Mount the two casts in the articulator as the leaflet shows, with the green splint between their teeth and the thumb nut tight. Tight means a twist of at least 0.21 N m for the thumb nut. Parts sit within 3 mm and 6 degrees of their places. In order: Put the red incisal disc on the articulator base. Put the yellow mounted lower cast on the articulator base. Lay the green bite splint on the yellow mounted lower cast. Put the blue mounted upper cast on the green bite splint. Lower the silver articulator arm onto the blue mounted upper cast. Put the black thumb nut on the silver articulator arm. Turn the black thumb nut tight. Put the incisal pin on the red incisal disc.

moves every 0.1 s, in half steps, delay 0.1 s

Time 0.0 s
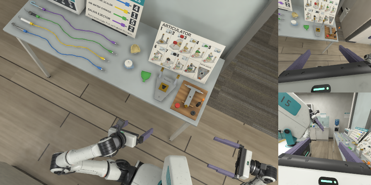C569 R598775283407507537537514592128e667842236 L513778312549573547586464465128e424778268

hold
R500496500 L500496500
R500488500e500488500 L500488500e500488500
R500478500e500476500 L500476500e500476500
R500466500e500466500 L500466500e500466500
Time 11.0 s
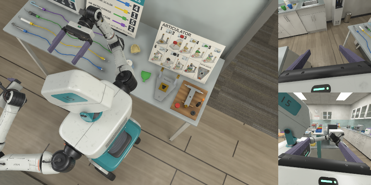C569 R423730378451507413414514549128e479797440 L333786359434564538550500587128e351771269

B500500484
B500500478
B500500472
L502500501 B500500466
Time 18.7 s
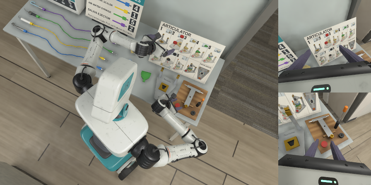C569 R579846365558575531547500412052e591805290 L550786438552564556573500432128e458771441

R506516502e507490496
R510524503e509484496
R509530505e509482498
R507526504e506486500
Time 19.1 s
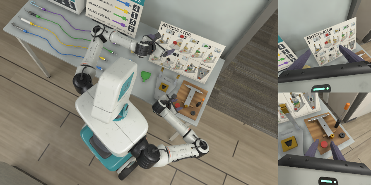C569 R580850365558575531547500412052e592804290 L550786438552564556573500432128e458771441

R503518503e506490500
R502508501
hold
hold
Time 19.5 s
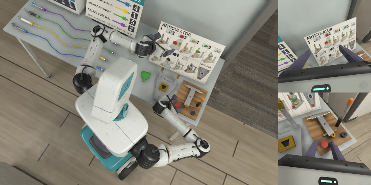C569 R581853366558575531547500412052e593801290 L550786438552564556573500432128e458771441

R500500500500500500460
R500500500500500500460
R500500500500500500460
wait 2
R500500500500500500469
hold
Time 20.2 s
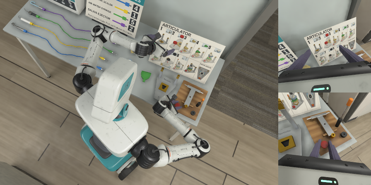C569 R581853366558575531547500412031e593801290 L550786438552564556573500432128e458771441

hold
R500490500e506488502
R498476501500498500500e508474508
R483462508500492500500e511458520
R467456516500486500500e511442534
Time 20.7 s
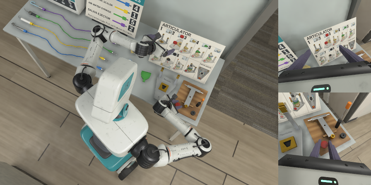C569 R581850366558575532548500412031e594799291 L550785438552564556573500432128e458771441

R449464527500478500500e509438542
R435478534499470502500e499442548
R428490536499466502500e494454546
R428494536500466500500e488474542
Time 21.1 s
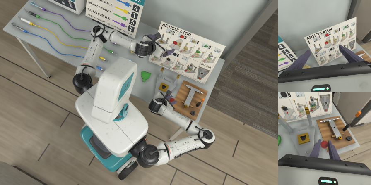C569 R568843372551575542564500423031e595786299 L550786438552564556573500432128e458771441

R428498536500468500500
R431500533499470502500
R446510524499476502500
R464518517500484500500
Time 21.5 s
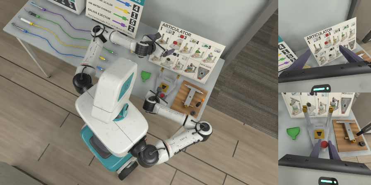C569 R553843380540576552580500440031e592783308 L550786438552564556573500432128e458771441

R483520508500492500500
R495518503
R500512500
R502506501
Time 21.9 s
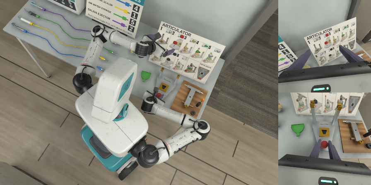C569 R550847381537576554583500444031e591786310 L550786438552564556573500432128e458771441

hold
R501502498
hold
hold
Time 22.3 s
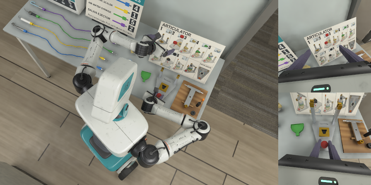C569 R550848381537576554583500444031e591786310 L550786438552564556573500432128e458771441

hold
R502504501
R502508499502498501500
R501512498
R500510500
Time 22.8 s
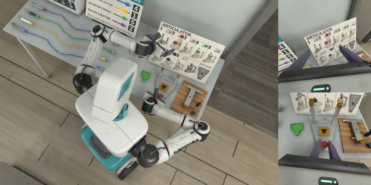C569 R550849381536575555583500444031e591787309 L550786438552564556573500432128e458771441

R500510500
R500510500
R500508500
hold
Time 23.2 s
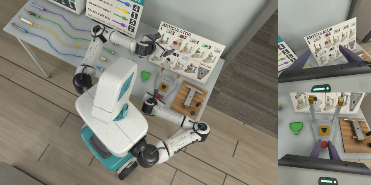C569 R550851381536575555583500445031e591788309 L550786438552564556573500432128e458771441

hold
R500502500500500500517
hold
hold
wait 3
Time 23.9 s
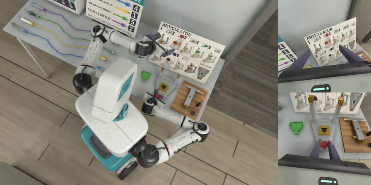C569 R550851381536575555583500445031e591788309 L550786438552564556573500432128e458771441

hold
hold
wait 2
R499488498 L497506503501508502462
R498472493500500500504e503478503 L490516508502520507500
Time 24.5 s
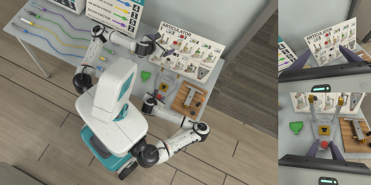C569 R550851381536575555583500445048e591788309 L550786438553564556573500431128e458771441

R504452485500498500500 L479530515503534513500
R518438478501496498500 L472544519505550520500
R547442472502490499500 L467552522506562522500
R573450468505486497500 L462554525506566524500
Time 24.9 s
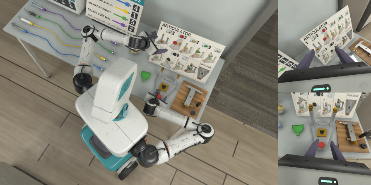C569 R553840377535575556585500447052e594782306 L545793441560569540547510413090e444774442

R588456473507484498500 L460556524508568525500
R593458478507484498500e514458350 L460558524508570525500
R588456473507486498500 L457560528507570527500
R583454461505486497500 L455558527507570527500
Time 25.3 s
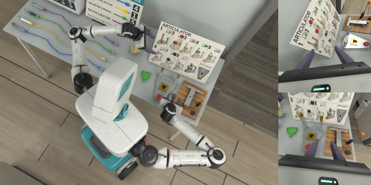C569 R572830371530571564590501457052e601772275 L536806447559580512495519402090e426777441

R575452446505486497500 L453558527510570525500
R569450438505486497500 L451558526510570525500
R563450436505484497500 L451558528509568527500
R565450439505484497500 L450558530509568527500
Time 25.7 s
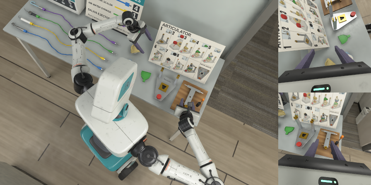C569 R588819359523568569595501468052e593768243 L525819453543590489443518420090e426778440

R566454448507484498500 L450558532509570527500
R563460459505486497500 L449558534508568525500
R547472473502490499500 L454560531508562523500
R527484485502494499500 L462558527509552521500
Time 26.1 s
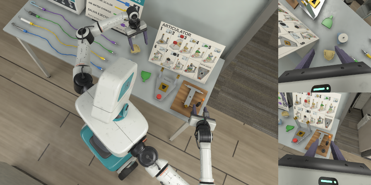C569 R602809348517565574598500478052e581770224 L514832460516596479408507460090e436780442

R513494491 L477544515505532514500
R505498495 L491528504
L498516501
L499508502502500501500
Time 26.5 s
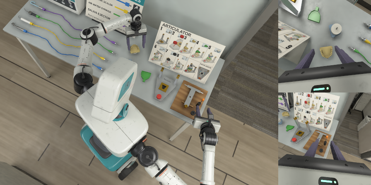C569 R605808346515564575598500480052e579770222 L510840462504598479402500480090e441782442

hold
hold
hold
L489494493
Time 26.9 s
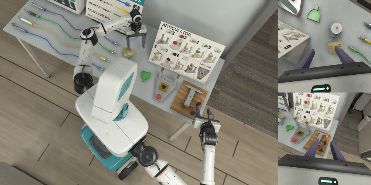C569 R605808346515564575598500480052e579770222 L510841462504598479402500480090e441782442

L477488485
L459488476
L446492469
L455504475
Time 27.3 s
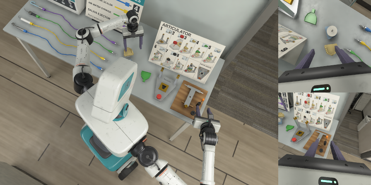C569 R605808346515564575598500480052e579770222 L504839459504598480402500480090e435781441

L475512485
L489512493
hold
L498502499500502500500
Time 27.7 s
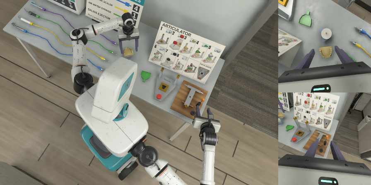C569 R605808346515564575598500480052e579770222 L498841456504598480402500480090e426781440

hold
hold
L499514498
L499528496
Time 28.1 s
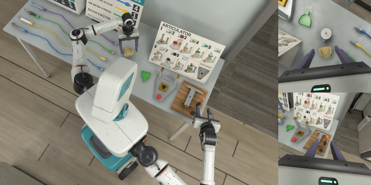C569 R605808346515564575598500480052e579770222 L498841455504598480402500480090e426781440

L497542495
L497550495
L499542496
L501530498499500502500
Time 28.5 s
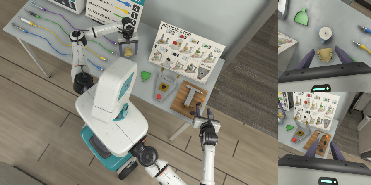C569 R605808346515564575598500480052e579770222 L498851454504598480402500480090e425784440

L501516498
hold
hold
L499498502501500498460
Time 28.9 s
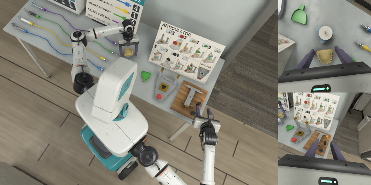C569 R605808346515564575598500480052e579770222 L498854454503598479402499481090e426785439

L500498500501500498460
L500500500500500500460
L500500500500500500460
L500500500500500500490
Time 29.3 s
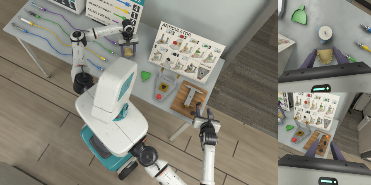C569 R605808346515564575598500480052e579770222 L498853454504598480402500481069e426785439

L500500500500500500490
L500500500500500500490
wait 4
L500488500
L500472500
L496448491
L491430479
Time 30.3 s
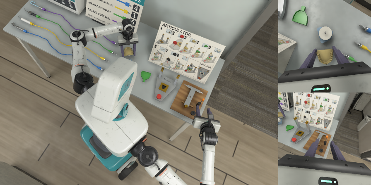C569 R605808346515564575598500480052e579770222 L498851454504598480402500480069e425785439

L489420464500494500500
L495422449498484501500
L519444439498464501500
R500500500 L547468436498442499500e505486504
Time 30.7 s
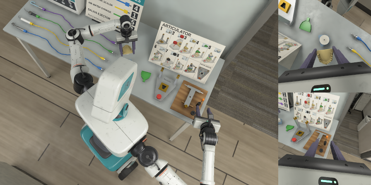C569 R605808346515564575598500480052e579770222 L496834446505598480403500475069e421780439

L563486438498430499500e521496506
L567494444498428499500e533504507
L567500446498428499500
L567498446500426500500
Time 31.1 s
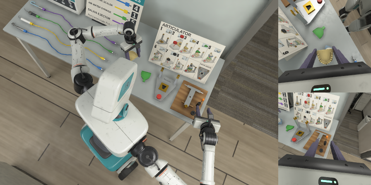C569 R605808346516564575598500480052e579770222 L508830433513598485427499432069e425779440

L566498448500426500500
L564498447501426498500
L564500447501428498500
L564500449498428499500
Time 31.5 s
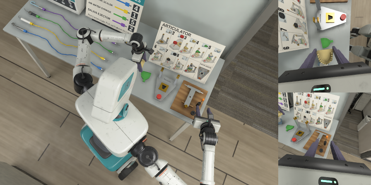C569 R605808346516564575598500480052e579770222 L523830421520598495474500403069e438780442

L564498449498426499500
L562498449500426500500
L560498448500426500500
L560500448500426500500
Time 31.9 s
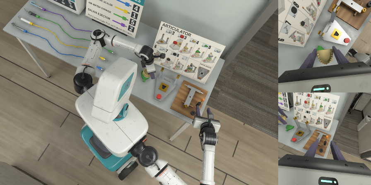C569 R605808346516564575598500480052e579770222 L537830410520598506529500404069e459781440

L560500446500428500500e602488460
L561502451500428500500e595470456
L560516469501434498500e579480455
L558534491501446498500e556504462
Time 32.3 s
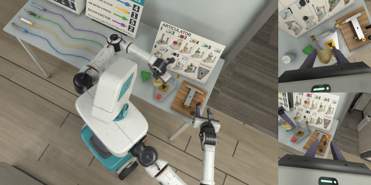C569 R605808346516564575598500480052e579770222 L550831399513598515575501434069e481778431

L543552516499470498500
L526558532499490498500
L512546526
L503530511
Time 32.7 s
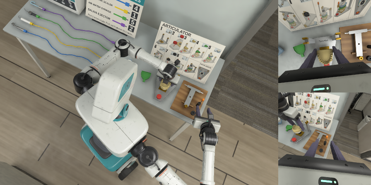C569 R605808346515564575598500480052e579771222 L560841400509598519590500456069e489781425

L499516502
L498506501
hold
L500500500
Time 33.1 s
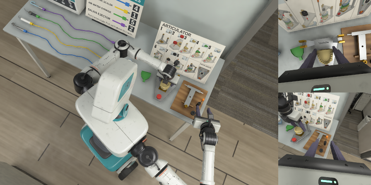C569 R605808346515564575598500480052e579771222 L560845402510598519590500456069e488783426

hold
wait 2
L498504499499500502500
L498510499
L498512499
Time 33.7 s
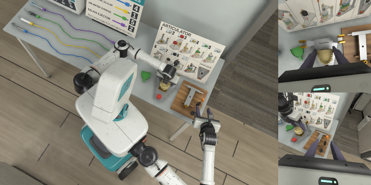C569 R605808346515564575598500480052e579771222 L560846402509598518590500456069e488784425

L500510500
L500510500
L500510500
hold
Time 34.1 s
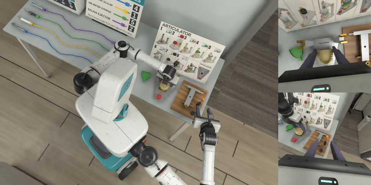C569 R605808346515564575598500480052e579771222 L560848402509598518590500456069e488785425

L500502500
hold
hold
L500504500500500500517
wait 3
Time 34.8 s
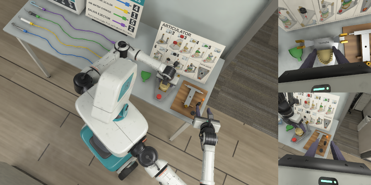C569 R604808346515564575598500480052e579771222 L560849402509598518590500456069e488785425

hold
hold
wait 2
L498488499
L499474498
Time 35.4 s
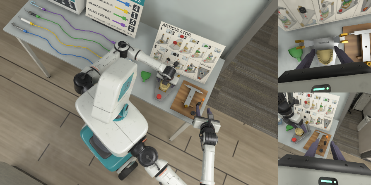C569 R605808346515564575598500480052e579771222 L560849402509598518590500456086e488785425

L499456498
L497442495502500501460
L486436498506498500460
L470440502511496497460
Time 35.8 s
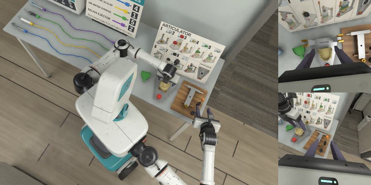C569 R605808346515564575598500480052e579771222 L560840401509598519590500456086e489781426

L452452508521492491500e481452517
Re500494500 L439466510528490489460e476436520
L434482513530490490479e477434515
L432494512529490491500e486438505
